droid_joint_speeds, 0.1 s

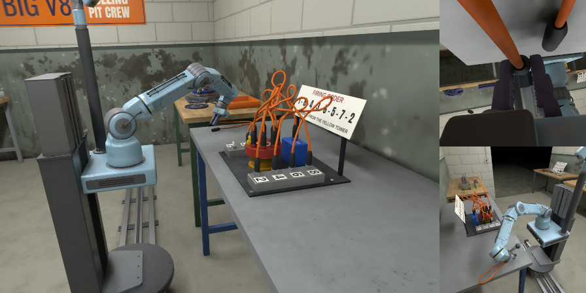R joints -15 62 34 65 -57 120 -13, 511 296 889, -58 -22 -78, 34 -94 2, 18. Torso joints 488. Base. Camera 196 -1250 1297, 21 92 -33, 97 -23 -3

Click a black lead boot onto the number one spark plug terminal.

[0.66, -0.73, 0.43, 1.13, 0.14, -1.24, 0.99, 1.00, -0.020, 0.000, 0.000, 0.00]
